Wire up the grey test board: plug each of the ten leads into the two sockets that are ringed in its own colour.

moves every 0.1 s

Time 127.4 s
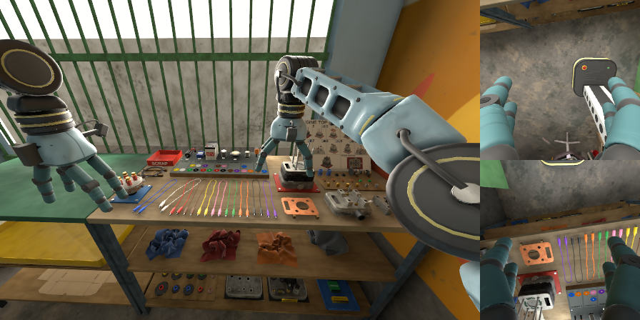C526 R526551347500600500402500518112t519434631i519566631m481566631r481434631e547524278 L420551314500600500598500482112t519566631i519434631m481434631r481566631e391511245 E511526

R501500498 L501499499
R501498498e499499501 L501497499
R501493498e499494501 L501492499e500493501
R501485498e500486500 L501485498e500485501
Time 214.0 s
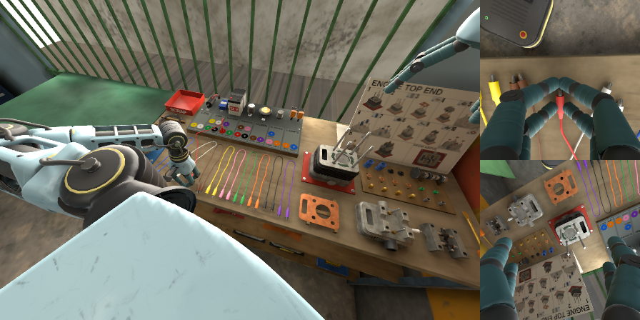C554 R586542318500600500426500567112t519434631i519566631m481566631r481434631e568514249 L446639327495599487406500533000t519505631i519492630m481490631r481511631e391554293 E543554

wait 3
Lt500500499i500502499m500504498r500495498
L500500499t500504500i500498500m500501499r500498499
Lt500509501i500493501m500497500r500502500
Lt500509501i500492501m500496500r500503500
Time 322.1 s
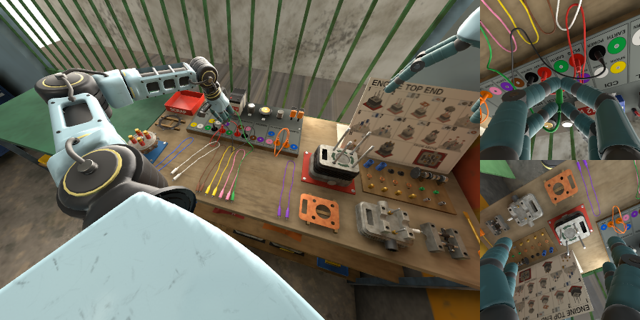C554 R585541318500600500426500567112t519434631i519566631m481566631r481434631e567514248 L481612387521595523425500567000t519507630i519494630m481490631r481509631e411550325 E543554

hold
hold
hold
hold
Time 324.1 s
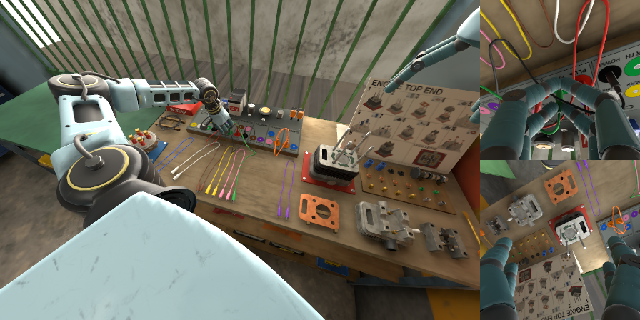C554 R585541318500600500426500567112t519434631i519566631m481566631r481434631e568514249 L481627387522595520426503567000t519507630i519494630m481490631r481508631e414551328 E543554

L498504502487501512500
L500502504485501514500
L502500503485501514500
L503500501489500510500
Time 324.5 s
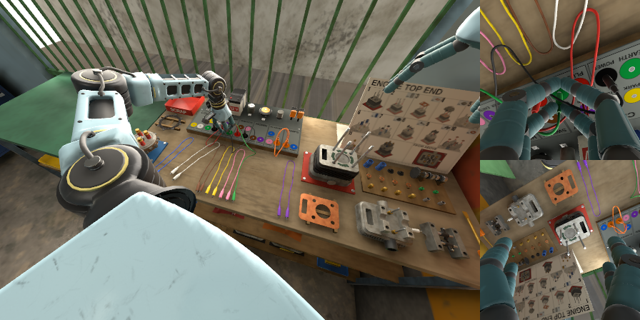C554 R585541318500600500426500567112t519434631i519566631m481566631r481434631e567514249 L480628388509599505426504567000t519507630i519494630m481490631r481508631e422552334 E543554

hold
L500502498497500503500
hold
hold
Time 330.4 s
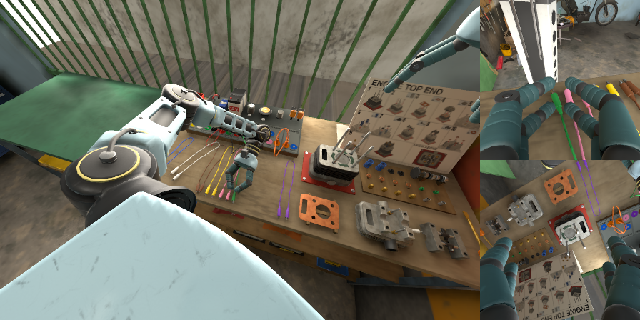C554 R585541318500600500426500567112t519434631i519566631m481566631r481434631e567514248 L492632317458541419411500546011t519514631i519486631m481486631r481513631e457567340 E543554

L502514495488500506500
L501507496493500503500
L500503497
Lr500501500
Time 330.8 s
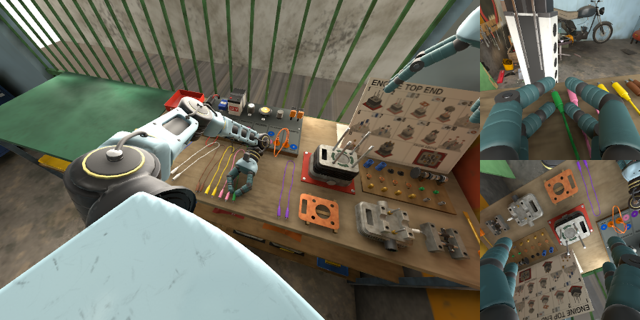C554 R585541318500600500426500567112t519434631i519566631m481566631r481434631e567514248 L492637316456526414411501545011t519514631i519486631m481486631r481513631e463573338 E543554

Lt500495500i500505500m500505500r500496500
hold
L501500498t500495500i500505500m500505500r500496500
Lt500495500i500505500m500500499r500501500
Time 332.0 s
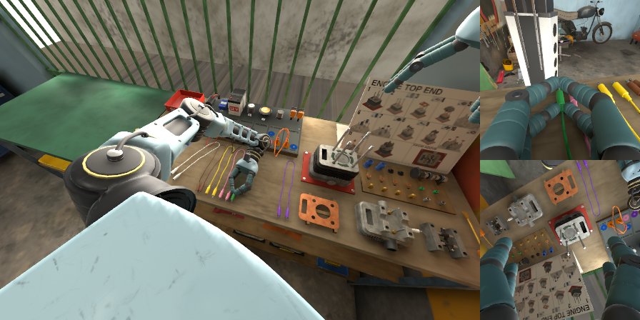C554 R585541318500600500426500567112t519434631i519566631m481566631r481434631e567514249 L493637316456526414411500546000t519504632i519493633m481494629r481512631e464574338 E543554

Lt500489495
L501498498t500490495i500515492m500508496r500487495
L501490498t500491496i500514494m500507497r500488496
L497478505504500498500i500513494m500506497r500489496
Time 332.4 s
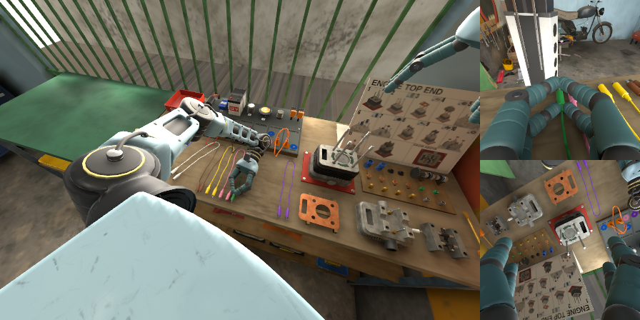C554 R585541318500600500426500567112t519434631i519566631m481566631r481434631e567514249 L493636316456526414411500546000t519504632i519493632m481493630r481511631e463573338 E543554

L491463516510501495500t500492496i500513494m500506497r500491496
L483457530517502491500i500513494
L477459540522503488500i500512494m500506497
L474466547526503486500t500493497r500492497
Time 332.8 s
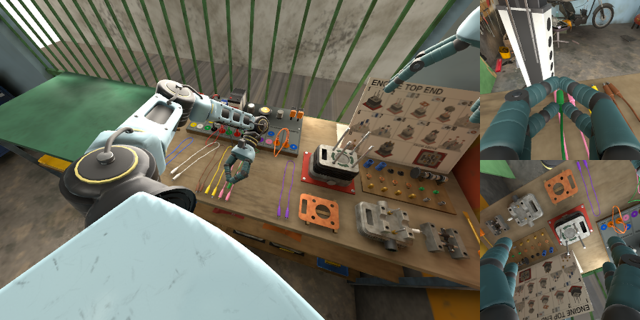C554 R585541318500600500426500567112t519434631i519566631m481566631r481434631e567514248 L488624324458543420412500547000t519504632i519493633m481492630r481510631e451561341 E543554

L473470550527504485500
L472474551528504484500i500512495m500507498r500493498
L472475552529504484500r500493497
L471478552529504483500
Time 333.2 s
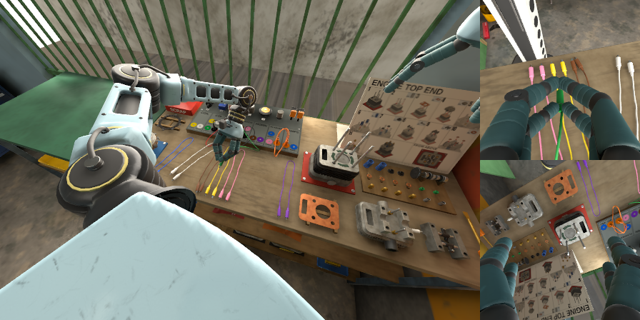C554 R585541318500600500426500567112t519434631i519566631m481566631r481434631e567514248 L480617339465570438413501550000t519504632i519493632m481492631r481510631e434552339 E543554

L471481553529504483500
L470485554529504483500
L471489555529504483500
L471493556529504482500m500507497
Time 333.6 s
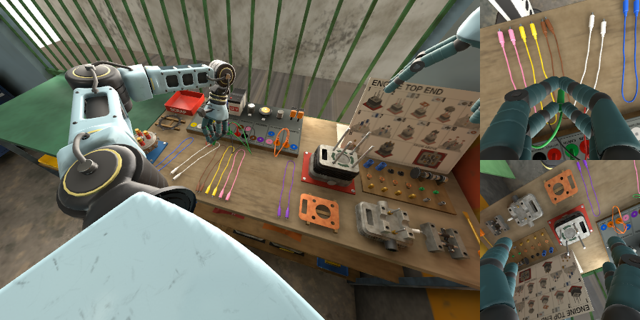C554 R585541318500600500426500567112t519434631i519566631m481566631r481434631e568514248 L470611361482594470416501554000t519504632i519493633m481492631r481510631e419549332 E543554

L471496556529504482500
L470498556529504481500
L470501556529504481500
L472502553527503482500e477506476
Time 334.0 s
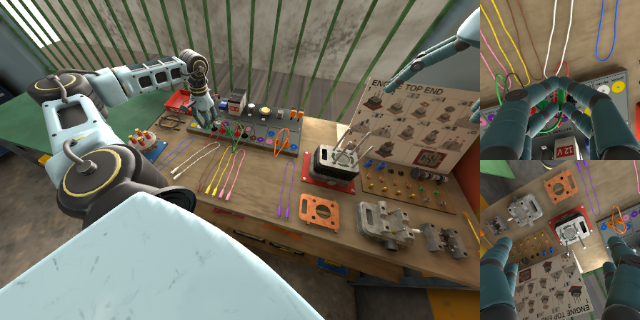C554 R585541318500600500426500567112t519434631i519566631m481566631r481434631e568514248 L461611381503600502418501558000t519504632i519493633m481492631r481510631e408550322 E543554

Re499502502 L476503546523503485500e483507481
L483502533517502489500
L491501518
L496500507505500497500
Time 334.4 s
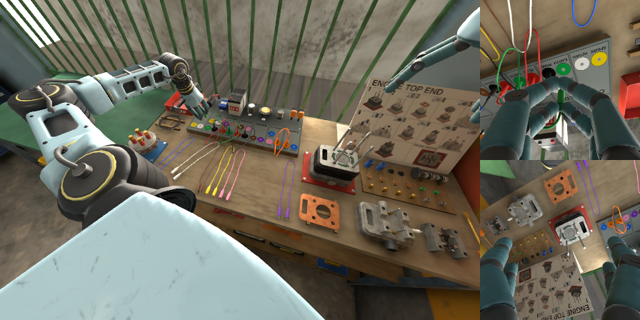C554 R586541318500600500426500567112t519434631i519566631m481566631r481434631e568514248 L455612394518596523420501560000t519504632i519493633m481492631r481510631e404552317 E543554

hold
L499499499501500500500
hold
L500503498
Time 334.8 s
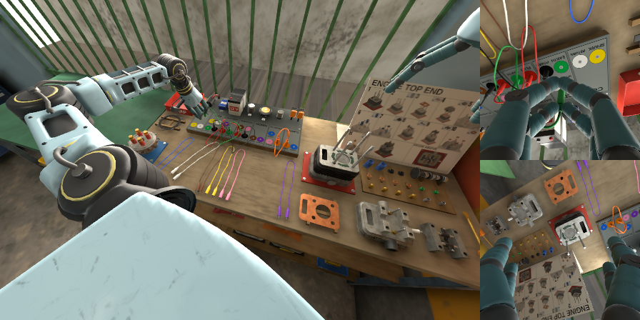C554 R586541318500600500426500567112t519434631i519566631m481566631r481434631e568514248 L455611395518595524420500560000t519504632i519493633m481492631r481510631e403552317 E543554

L499520498500500499500
L499538498
L499543499
L500534500500500499500
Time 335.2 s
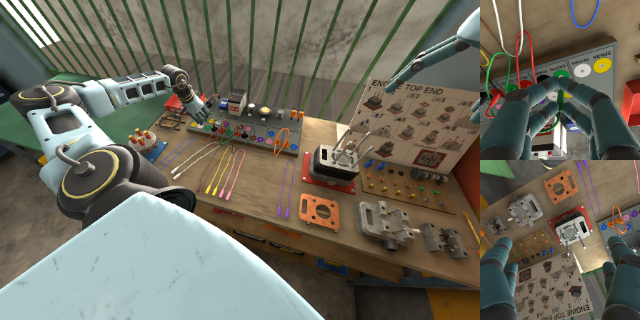C554 R586541318500600500426500567112t519434631i519566631m481566631r481434631e568514248 L455619395519595524420501560000t519504632i519493633m481492631r481510631e404552318 E543554

L501522500
L501514499499500499500
L502509498497500501500
L501505497494500503500
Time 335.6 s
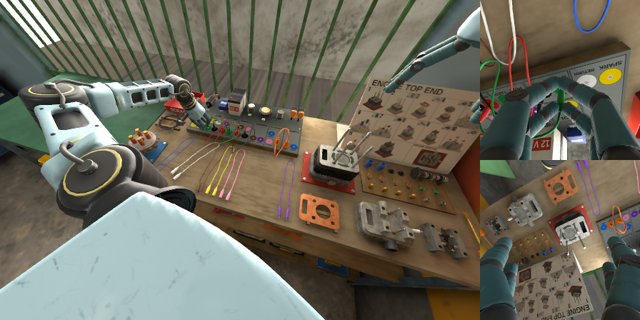C554 R586541318500600500426500567112t519434631i519566631m481566631r481434631e568514248 L455628395520595523420502560000t519504632i519493633m481492631r481510630e406552320 E543554

L499503499490500507500
L498501502486500510500
L499500503484501513500m500507497r500494498
L502499503484501513500
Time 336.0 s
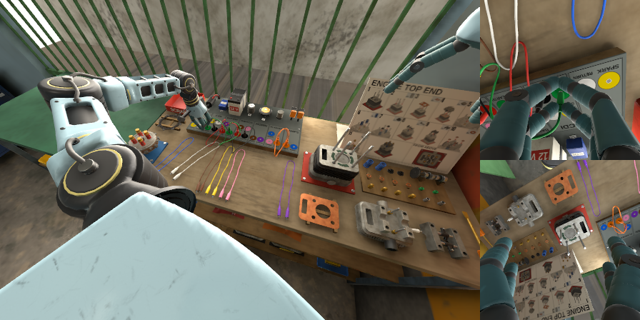C554 R586541318500600500426500567112t519434631i519566631m481566631r481434631e568514249 L454628396511599510420503560000t519504632i519493633m481492631r481510630e412551326 E543554

L503499501488501510500
hold
Lt500495498i500509496m500504499r500496499
Li500508496
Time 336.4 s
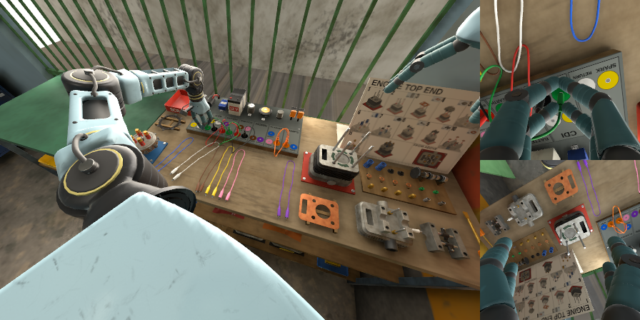C554 R585542318500600500426500567112t519434631i519566631m481566631r481434631e567514249 L455627396503600500420503561000t519504632i519493633m481492631r481510630e418551331 E543554

hold
Lt500496497
hold
L500503499497500502500i500508496
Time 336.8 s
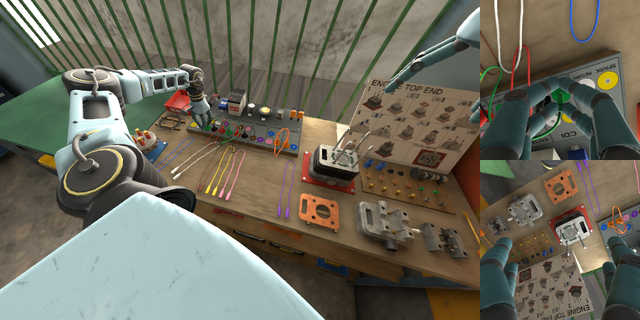C554 R585541318500600500426500567112t519434631i519566631m481566631r481434631e567514249 L455627396503600500420503561000t519505631i519493632m481491631r481510630e418551331 E543554

L500504499495500504500t500496498i500507497
L499506499494500505500
L500508499494500504500i500506497
L499509499496500503500t500496498
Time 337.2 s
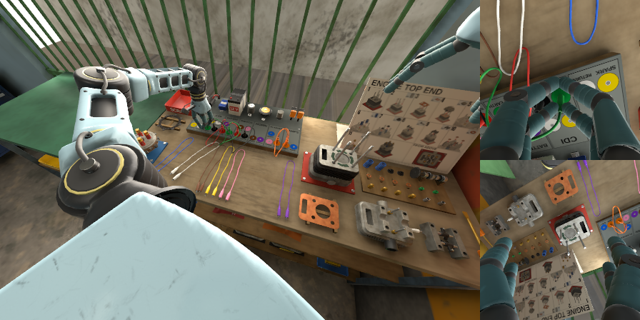C554 R585541318500600500426500567112t519434631i519566631m481566631r481434631e567514249 L455628396499600494420503560000t519505631i519493632m481491631r481510630e422551334 E543554

L499510499t500497498
Li500506497
hold
hold
L500501499
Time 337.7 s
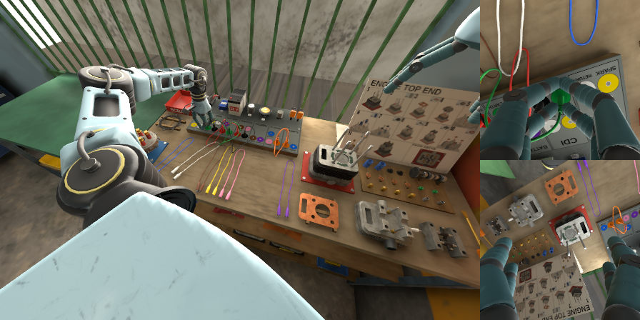C554 R585542319500600500426500567112t519434631i519566631m481566631r481434631e567514250 L455629397499600494420503560000t519506631i519493631m481491630r481510630e423551335 E543554

L500494498t500497499i500505498
L500493498
hold
Lt500497499m500505498
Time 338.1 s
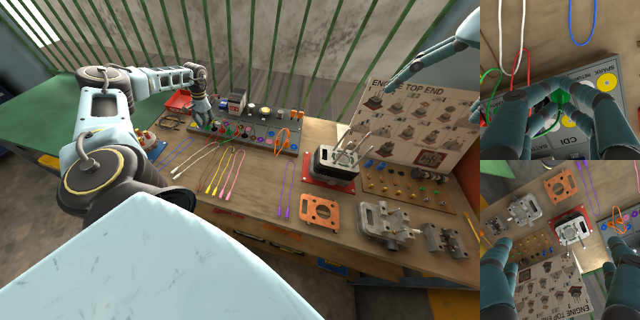C554 R585542318500600500426500567112t519434631i519566631m481566631r481434631e567514248 L455628396498600493420503560000t519506631i519493631m481490631r481510631e423551333 E543554

L501496497
Li500504498
Lt500498498
Lt500496498i500507497m500506498r500494498
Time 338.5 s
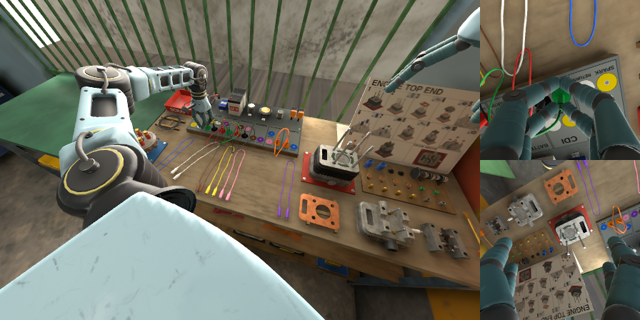C554 R586541318500600500426500567112t519434631i519566631m481566631r481434631e568514248 L455627395498600492420503560000t519506630i519493631m481491631r481510631e423551333 E543554

Lt500494497i500510495m500508496r500491496
Lt500497499i500506497m500505498r500494498
Lt500504500i500498499m500500499r500499499
Lt500508501i500493500m500496500r500503500
Li500493500m500495500r500503500
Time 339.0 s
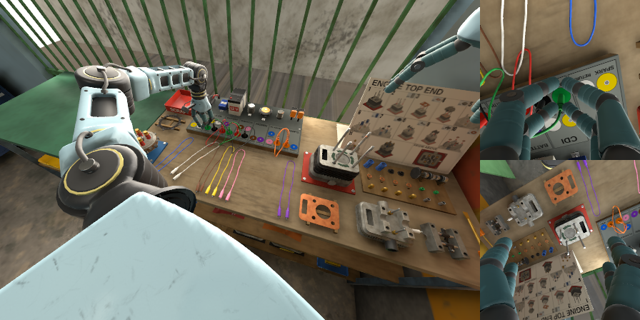C554 R586541318500600500426500567112t519434631i519566631m481566631r481434631e568514248 L455627395498600492420503560002t519509631i519491631m481490631r481511631e423550333 E543554

hold
L500498499m500498500
L500497499
L500494499i500501500
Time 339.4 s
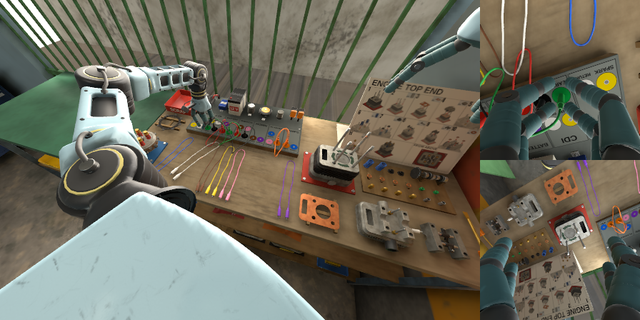C554 R585541318500600500426500567112t519434631i519566631m481566631r481434631e568514248 L455626396498600492420503560011t519514631i519486631m481487631r481513631e423550334 E543554

L500488498t500499500i500501500
L500481496500499501500
L500470485497496504500
L501463471493492508500
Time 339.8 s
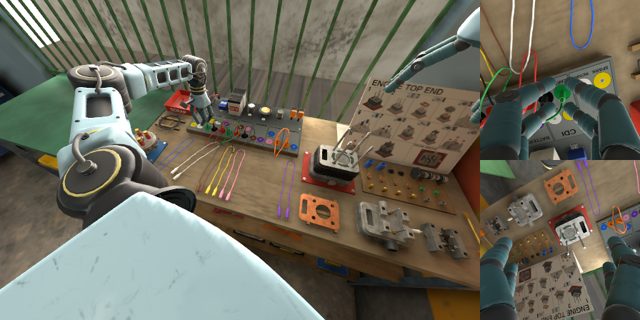C554 R585541318500600500426500567112t519434631i519566631m481566631r481434631e568514248 L455620393496599491419502559009t519513631i519487631m481487631r481513631e421550332 E543554

L502467456487488511500
L502479444483484512500
L502492438479482512500
L502500435477481511500
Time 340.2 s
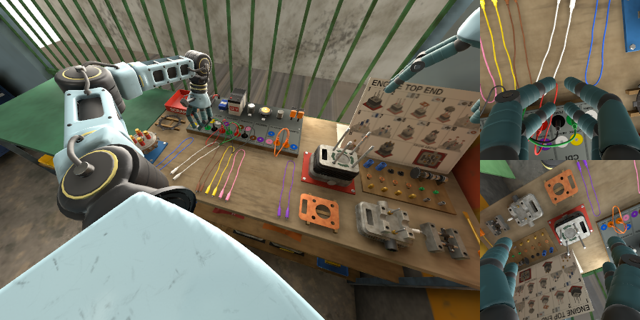C554 R585541318500600500426500567112t519434631i519566631m481566631r481434631e568514248 L455613375486595471410500543009t519513631i519487631m481487631r481513631e418549330 E543554

L502505435475481510500
L501509435475480509500
L501513435474480507500
L500516435474480506500
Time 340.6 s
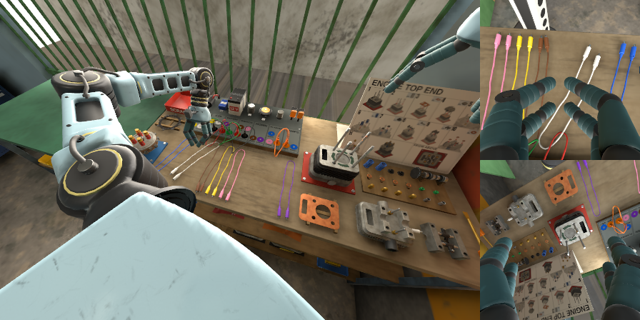C554 R585541318500600500426500567112t519434631i519566631m481566631r481434631e568514248 L456616354487582443402500522009t519513631i519487631m481487631r481513631e415550329 E543554

L499518436474480504500
L499519438474481502500
L499518445477483501500
L499516455481486500500
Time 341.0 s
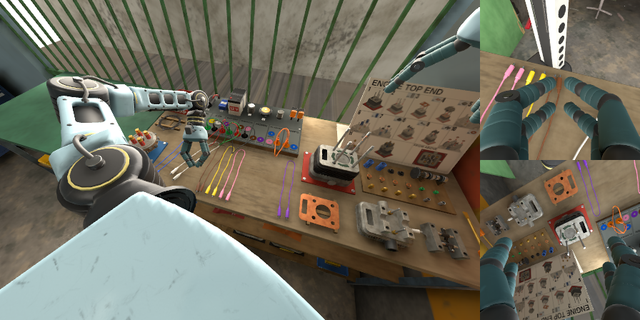C554 R585541318500600500426500567112t519434631i519566631m481566631r481434631e568514248 L456621336498564424400500503009t519513631i519487631m481487631r481513631e412552326 E543554

L499510471488490500500
L499505484
hold
hold
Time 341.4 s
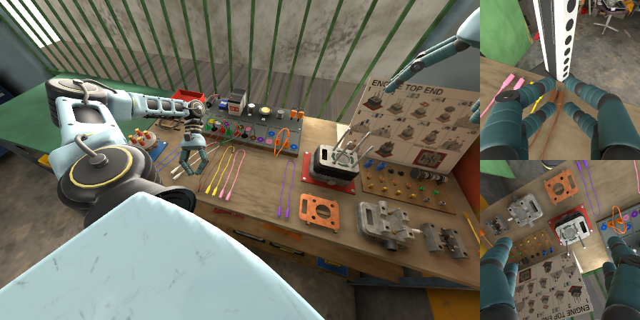C554 R586541318500600500426500567112t519434631i519566631m481566631r481434631e568514248 L456624328505556417400500495009t519513631i519487631m481487631r481513631e410553325 E543554

hold
hold
L501514495493500500500
L501528492485500499500
L500535492479500499500
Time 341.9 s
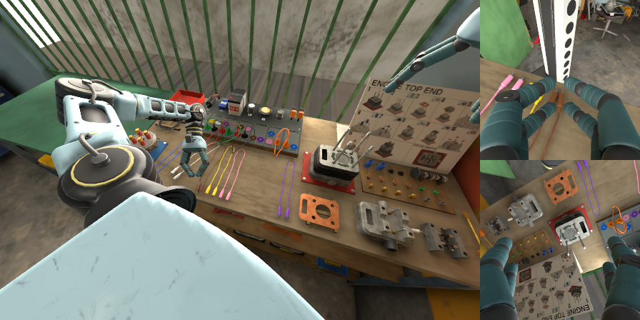C554 R586541318500600500426500567112t519434631i519566631m481566631r481434631e568514249 L456627328505550413400500495009t519513631i519487631m481487631r481513631e414554328 E543554

L499531494478500499500
L498522496482500499500
L498515496487500499500
L499508496493500500500
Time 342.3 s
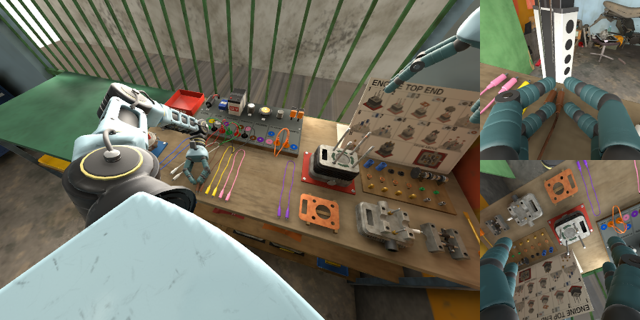C554 R585541318500600500426500567112t519434631i519566631m481566631r481434631e567514248 L456636326505528404400500495009t519513631i519487631m481487631r481513631e427562334 E543554

L499503497
hold
Lt500495500i500504500m500504500r500495500
hold
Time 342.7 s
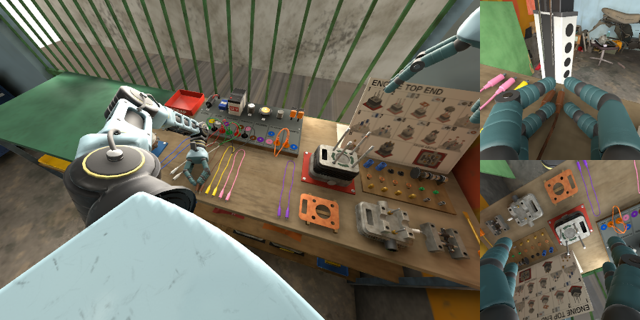C554 R585541318500600500426500567112t519434631i519566631m481566631r481434631e568514248 L456637326505526404400500495007t519511631i519488631m481487631r481512631e429564335 E543554

Lt500494500i500504500m500504500r500495500
Lt500495500i500504500m500499500r500500499
Li500504500m500499500r500501500
L500501499t500499500i500503500m500501500r500499500
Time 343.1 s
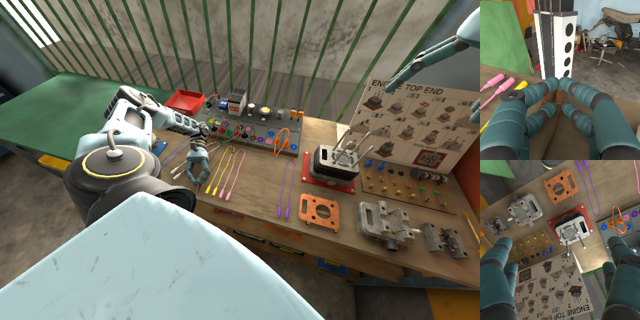C554 R585541318500600500426500567112t519434631i519566631m481566631r481434631e568514248 L455637326505526404400500495000t519506632i519492631m481488631r481510631e429564335 E543554

L499502499t500496498i500505498m500506498r500493498
hold
Lm500507498
L500502499500500500500
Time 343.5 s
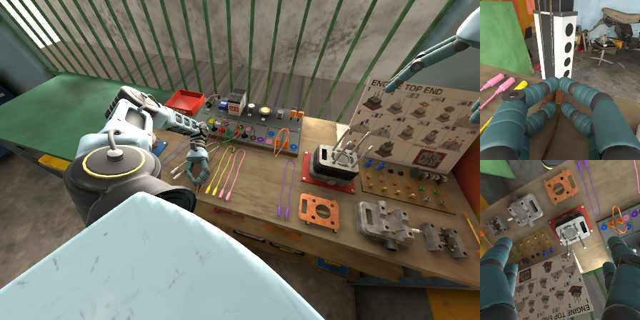C554 R585541318500600500426500567112t519434631i519566631m481566631r481434631e567514249 L455637326505526404400500495000t519505631i519492631m481489631r481509631e429564335 E543554

hold
hold
hold
L499500498
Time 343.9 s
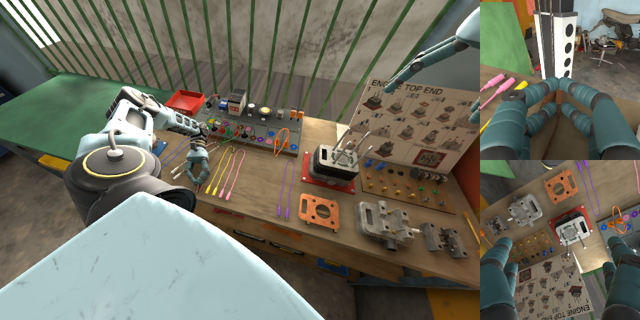C554 R585541318500600500426500567112t519434631i519566631m481566631r481434631e567514249 L455637326505525403400500495000t519505631i519492631m481489631r481509631e429564335 E543554

L499498498
L499492498
L501485500502501500500i500504498
L510470507508502500500
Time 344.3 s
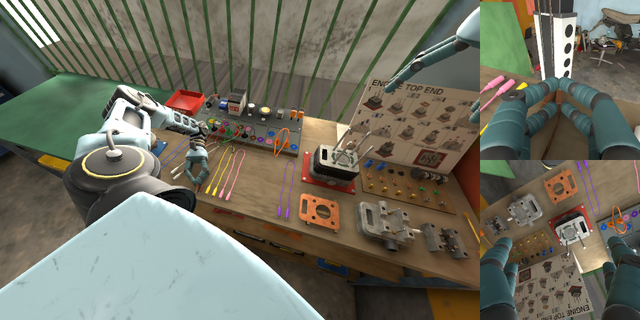C554 R585541318500600500426500567112t519434631i519566631m481566631r481434631e568514248 L455635325505526404400500495000t519505631i519492631m481490631r481509631e427563334 E543554

L521459515516504500500
L533456524525505500500
L540460530532506500500i500504498
L544465534535507500500t500498499
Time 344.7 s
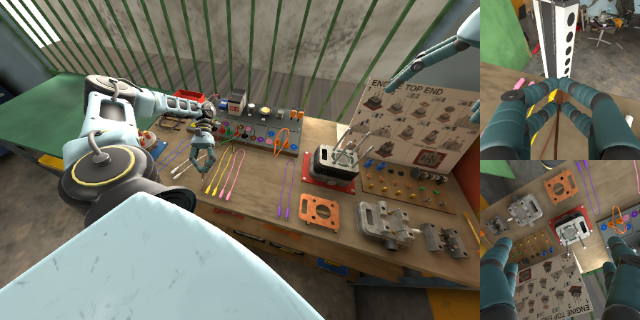C554 R586541318500600500426500567112t519434631i519566631m481566631r481434631e568514248 L464623333500549413400500501000t519505631i519492631m481490631r481509631e421555332 E543554

L545469536537507499500
L546473537537508497500
L546476537538508496500
L546481538538508495500e515487508
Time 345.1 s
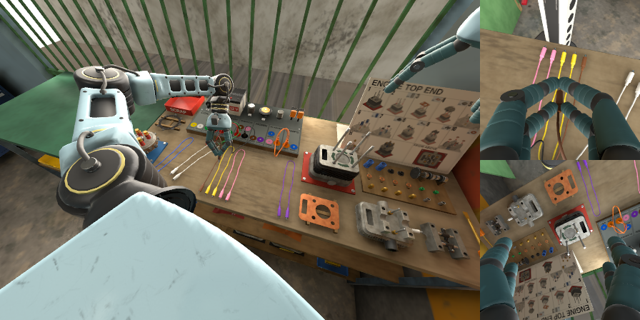C554 R585541318500600500426500567112t519434631i519566631m481566631r481434631e567514248 L479614347494581442400500510000t519505631i519492631m481490631r481509631e423550334 E543554

L546485538539508494500i500503498e516485507
L546490539538508493500e516488508
L545494539538508493500e518491508
L545498540538508492500
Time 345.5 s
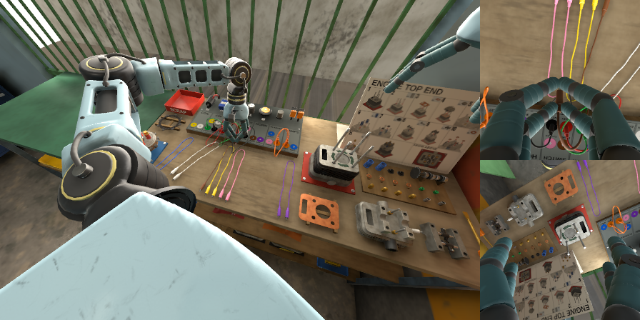C554 R585541318500600500426500567112t519434631i519566631m481566631r481434631e567514248 L495611361497598483402500519000t519505631i519492630m481490631r481509631e428546337 E543554

L543501539538508491500
L539502535534508491500
L532503528527506492500
L520502517517504495500
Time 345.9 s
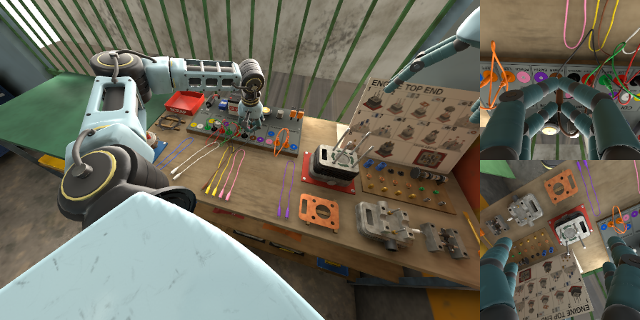C554 R585541318500600500426500567112t519434631i519566631m481566631r481434631e567514248 L508611375506597522404500527000t519505631i519492630m481490631r481509631e433545338 E543554

L509502508509502497500
hold
hold
hold
